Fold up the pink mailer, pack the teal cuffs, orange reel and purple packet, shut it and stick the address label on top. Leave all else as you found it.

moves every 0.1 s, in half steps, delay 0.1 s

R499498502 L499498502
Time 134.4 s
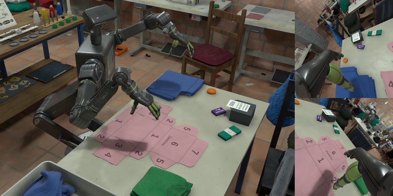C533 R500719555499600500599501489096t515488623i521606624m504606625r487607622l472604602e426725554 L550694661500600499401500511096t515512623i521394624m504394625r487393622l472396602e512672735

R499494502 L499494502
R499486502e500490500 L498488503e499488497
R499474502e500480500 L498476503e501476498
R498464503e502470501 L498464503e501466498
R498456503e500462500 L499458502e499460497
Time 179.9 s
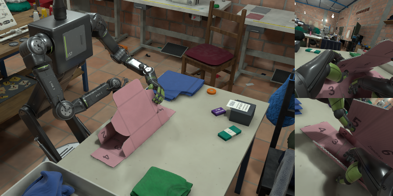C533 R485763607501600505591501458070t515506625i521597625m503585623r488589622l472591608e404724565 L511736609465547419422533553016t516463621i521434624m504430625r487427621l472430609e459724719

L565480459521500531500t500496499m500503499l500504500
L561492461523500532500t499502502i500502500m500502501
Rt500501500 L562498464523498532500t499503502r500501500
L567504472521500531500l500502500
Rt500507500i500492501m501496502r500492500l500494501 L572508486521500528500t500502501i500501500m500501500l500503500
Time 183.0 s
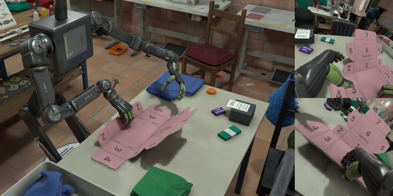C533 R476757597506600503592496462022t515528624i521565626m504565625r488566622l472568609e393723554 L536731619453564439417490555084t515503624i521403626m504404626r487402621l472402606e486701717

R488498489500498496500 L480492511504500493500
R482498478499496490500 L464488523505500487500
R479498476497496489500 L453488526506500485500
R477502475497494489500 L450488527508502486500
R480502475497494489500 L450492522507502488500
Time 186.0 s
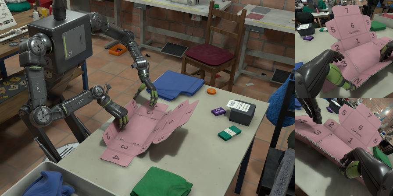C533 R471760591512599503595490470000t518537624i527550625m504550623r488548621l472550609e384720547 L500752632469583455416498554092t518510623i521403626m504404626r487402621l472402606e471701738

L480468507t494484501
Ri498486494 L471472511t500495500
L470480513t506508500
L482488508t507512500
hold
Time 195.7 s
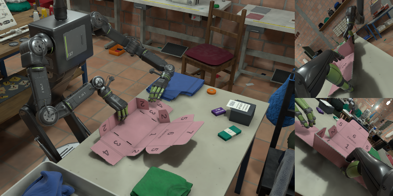C533 R471752593513599500589488456000t513539623i517552625m504551624r488549621l472550609e387723552 L513754638477582448535557575096t513514622i521403627m504401626r487400621l472401605e479708721

R497556510504498505500 L492454486494504503500i500504499m500504500r500506500l500504502
R499534506t506526488i503484492r500498499 L487438474496504502500t502498501i500504498m500504500
R495522504502500504500t505526487i503486493m500496498 L481430461503504499500t502493502i500495500m500501500r500500501l501500500
L477438448509504496500t501482504i500499502m500503500r500499500
L476450438516504493500t501470505i500508503m500505500l500499500
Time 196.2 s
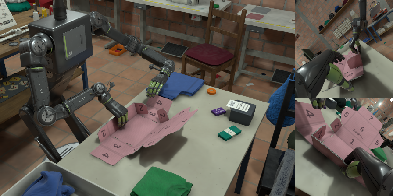C533 R471761594511599502589491456000t513538624i518551624m504550623r488548620l472550609e385724553 L511744634474581447536558573090t514513623i521408626m504406626r487407621l472405607e481706721

L475472430522504490500t501471503i500512502m500506500e532480472
L473490427527504485500i500508500m500506499r500502500l500502501e536480458
L475508428528504484500t500489500i500506499m500505500r500504500l500503501e534486446
L478518430528504484500t500492499i500504498m500503499
L480526438527504485500t500493498i500504498m500503499r500504500l500503501
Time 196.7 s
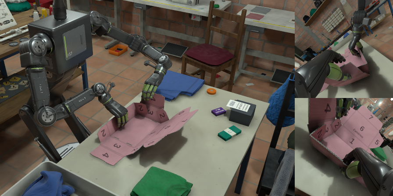C533 R471761594511599503589492456000t515538623i522551624m504550623r488548620l472550609e386724553 L504737615483593468545536581050t516481628i521417628m504414625r487408621l473407608e489701712

L485528443524502486500t500499498i500500499m500502500r500504500l500503501
L486530448521502487500t498527497i500486499m500490501r500495500l500495498
L485528450516502488500t498531496
L485526454510502494500t498526495
L489518464t499508498i500501499m500502500r500503500l500503501
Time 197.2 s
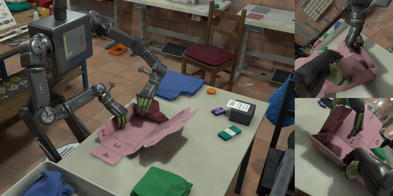C533 R471761594511599502589492456000t515538623i522551624m504550623r488548620l472550609e386724553 L500745601494599489550512585077t515501625i521409626m504409626r487407621l473406607e493700695

L498502492501500498500t499495502
L509484521501498498500t499490503i500503500
L518468545503496499500t500484503m499500500r500503500l500502501
Rt502521492i498490496m500497499 L520454553504496500500t501478502i500505501m500502500r500503500l500502501
R499516506t501507498i499496499m500499500 L517440551503494502500t501479501i500507501m500503500
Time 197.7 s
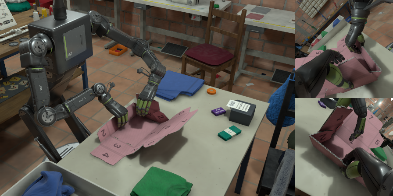C533 R471761594511599503589492456000t515538623i522551624m504550623r488548620l472550609e386725554 L500744601496600493550508586078t515503624i521410626m504410626r487410621l473409608e494699694

R497514505500498500500t500499500i501501500m500501500r500501500l500501500 L514430545504492505500t500487500i500504500m500502499
R496512507t500497500i501503500m500503500r500504500l500504500 L509424533503490506500t500488498i500507499m500506499r500505500l500505500e513462533
R494506506500500500500t500496499i501506500m500506500r499507501l500505500 L505418524501486505500t500488497i500509498m500508499r500508500l500508500
R494500506499500497500t500489500i501514501m500511501r500517501l500515500 L498420520502482504500t501485497i500513499m500512500r500511500l500511500
R494494503t500490501i500514500m500515502r500513501l500512500e500498496 L492428514502480504500i500510499m500511500r500509500
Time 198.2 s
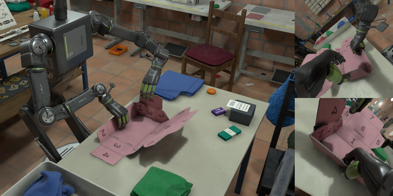C533 R471762595511599502589491456005t515534623i522555625m504553623r487552621l472553609e385725554 L504725612493600495541507591044t516479624i520421625m504417625r487417621l473416609e497690705

R495490501498500496500t500496501i499508500m500510502r501509500l500507500e503496495 L484454507502476504500t501488497i500511498m500511499r500505500
R495486501498500496500t500497501i499505500m500507501r500507500l501508500 L477484500502472504500t499511502i501497501m500501501
R489464507495502488500t500493500i499507500m500508500r500510500l500510500 L474502497501470503500
R481440512492502482500t500495500i499504500m500505500r500507500l500509500 L474512497501470503500
R478422518490500481500t500485500i500514500m500515500r500512500l500517500 L474512497501470503500i500498500
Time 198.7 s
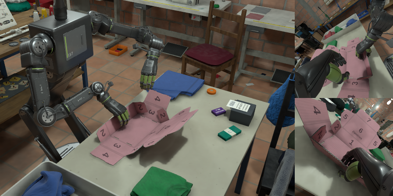C533 R470758596516599500589485456031t515524624i521571625m504570625r487570621l472570610e384725553 L500716613491599495519507598034t516476624i521428625m504427625r487425622l473423609e497686710

R480418514494500487500t500476500i500522500m500521500r500523500l499523497e512498503 L472512496499472502500
R482412503501502494500i500520500m500518501l500519496e519492495 L471512495499472502500
R479412484508502498500t500487500i500512500m500513500r500514500e511486481 L471514495499470502500
R472440452522502499500e467476453 L471516495498470499500
R466472423531502499500r500502500e418460425 L468516495498470499500t500499500m500501500r500502500l500502500
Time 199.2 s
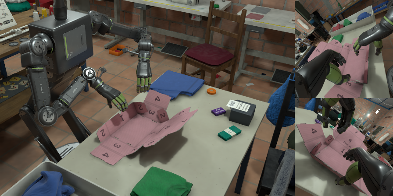C533 R465736597527596498586475455081t515498624i521595625m504594626r487595622l472597606e386724552 L493720612491599492491507599040t515481624i521426625m504426626r487425622l473423609e495688714

R463490407536502498500e389440416 L465516493497470498500t500494499i500502499m500502499
R463494405536502498500e382422421 L464520491495470497500t500499500i499500500m500501500
R463496407536502498500e383406430 L464522491493472496500t500496500i500502500m500501500
R466500411536502498500e391394442 L463522492491472495500t500493499i500504500m500502500
R467520417533502498500 L465522493492472493500t500501500i500501500m500501500
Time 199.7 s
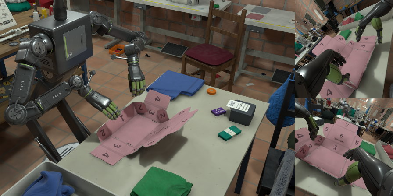C533 R456732575528592527585490448085t515496625i521597626m504597625r487597622l472597606e358706532 L484725610497599486465512593035t515478624i521427625m504427625r487427622l473425609e491696713

R471540426529502498500 L463524492492472493500m500499500
R483566453518502497500 L464524491492472493500m500499500
R492582482508502498500 L466524492492472493500
R497574501 L470530492492474493500
R498554503 L474536492493478496500t500495500i500505500m500506500r500506500l500505500
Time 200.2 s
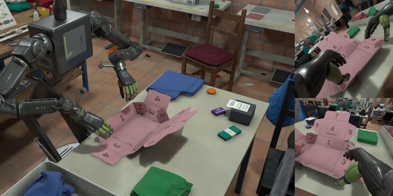C533 R450745560530584546584500446085t515496625i521597626m504597625r487597622l472597606e343693528 L475732607507598479443521579035t515478624i521428625m504428625r487427622l473425609e483711707

R500528504 L485544494495484497500t500498500i500501500m500501500l500506500e469530494
L495552497498492496500t501489498i500505499m500503499r500505500l500506500e477518503
L502554497499496497500t500497500i500504500m500505500r500505500l500505500e483512509
L506554497t499498500m500505500r500505500l500505500
L509548496501500503500t499500501i500502501m500504500r500504500l500504500
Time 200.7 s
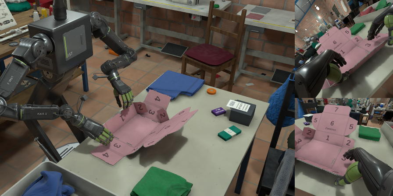C533 R450753560530584546584500445085t515496625i521597626m504597625r487597622l472597606e343697531 L472745605513596477434526571023t516471623i521433625m504432625r487434622l472432609e475719705

L509546496502500504500t500498501i500504500m500504500
L509542496506500506500t500497500i500504500
L509538496508502507500t500497500m500501500
L510530494509502508500t501487496i500507498m500503499
L510526494509500508500t500498500i500501500m500501500r500506500l500505500
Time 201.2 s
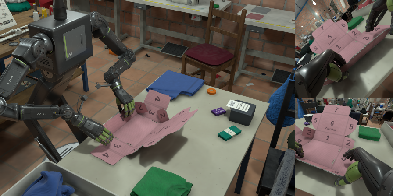C533 R450753560530584546584500445085t515496625i521597626m504597625r487597622l472597606e343697531 L474756604509598480433521571016t515470624i521438625m504438625r487438622l472436609e473720705

L510516494510502510500t501492498i500504499m500503499l500506500
L510506494512502511500t501485494i500508497m500505498
L506500497509500508500t503477490i499513495m500507497
Lt502482491
Lt502482492i499514495m500504499r500502500l500501500
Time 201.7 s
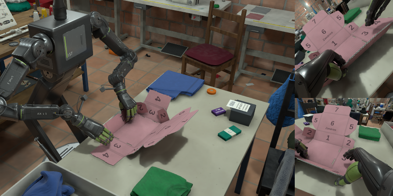C533 R450753560530584546584500445085t515496625i521597626m504597625r487597622l472597606e343697531 L477762602500600490433507574000t516458621i521442624m504444623r487444622l472442609e476719700

R499498502 L501502503l500502500
L501516503i500515495m500505499r500502500
L500530504t502482492i500515494m501505498r500502500l500502500
L499530506t502481492e498502503
Lt502480491i500513496
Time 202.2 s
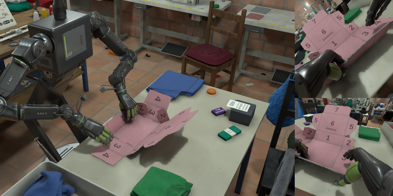C533 R450753560530584546584500445085t515496625i521597626m504597625r487597622l472597606e343697531 L477762602501599489433509573000t516458621i520444624m504446623r487446622l472444609e475719700

L497528505
hold
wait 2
R504500500
R507500500
hold
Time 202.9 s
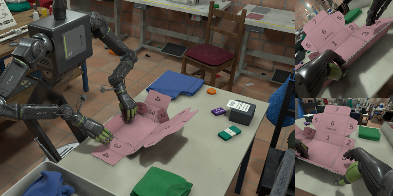C533 R450753560530584546584500445085t515496625i521597626m504597625r487597622l472597606e343697531 L477762602501599488433510573000t517459622i521445624m505446623r487447622l472445609e476719700

hold
hold
R519500490
R539502481500502500500
R552502477500504500500
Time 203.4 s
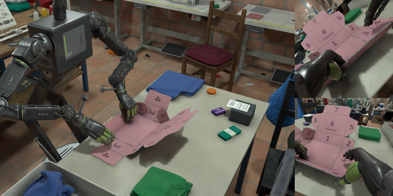C533 R453753559530584546584499445085t515496625i521597626m504597625r487597622l472597606e345698531 L477762602501599488433510573000t517459622i521445624m505446623r487447622l472445609e476719700

R558502480500504500500
R561504494500504500500t500502500
R560502512
R555500525t501503500
R544500523
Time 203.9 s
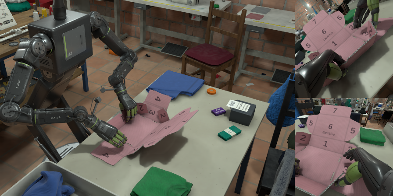C533 R468754558532584545582500443087t514495624i521597626m504597625r487597622l472597606e357706532 L477762601501599488432509573000t517459622i521445624m505446623r487447622l472445609e476719700

R519500488499498502500
R490500448500492500500
R473500415500488500500e479432453
R470502400500486500500
R488502396500486500500t500499500 L496526507
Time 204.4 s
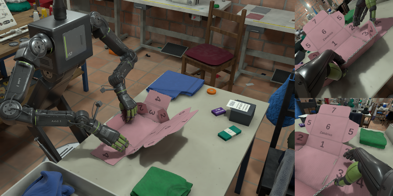C533 R468754547528584547586500449084t515498624i521597626m504597625r487597622l472597606e360701528 L477762602501599488433509573000t517459622i521445624m505446623r487447622l472445609e476719700

R510504402500486500500
R541504413500484500500
R571506428500482500500
R579506479500480500500
R568506534500480500500
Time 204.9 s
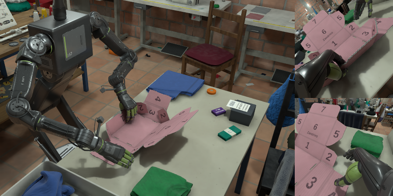C533 R477756524521584551593500463085t515497624i521597626m504597625r487597622l472597606e371696524 L477762602501599488433509573000t517459622i521445624m505446623r487447622l472445609e476719701

R526502559498486499500
R475496559
R441494554
R434492554500500500500
R443494559
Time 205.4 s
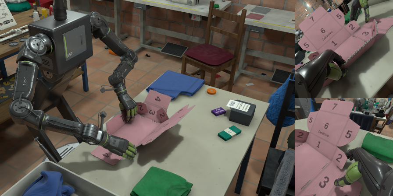C533 R475755538517584552595499470086t515497624i521599625m504597625r487597622l472597606e372698525 L477762602501599488433509573000t517459622i521445624m505446623r487447622l472445609e476719700

R458496566501504503500t500498500i500500501m500502500r500502500l500502499
R481494570501512503500t500495500i500504500m500506500r500505500l500505498
R502494573502518501500m500505500r500505500
R519492567500524500500i501501500
R528492560497528501500t500498500i501502500m500502500r500502500l500502499
